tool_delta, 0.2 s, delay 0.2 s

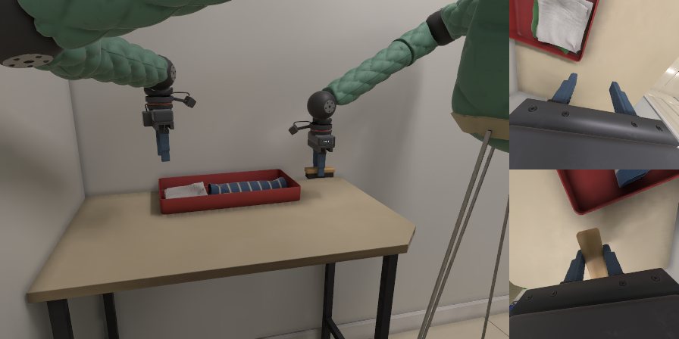R 205 322 1100, 0 100 0, -15 0 99, 33. L -244 223 923, -1 100 1, 38 1 -92, 61. Base. Camera 417, 0 28 96, 100 0 0

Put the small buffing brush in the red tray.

R540504495500500497495 L500500500 B500500500
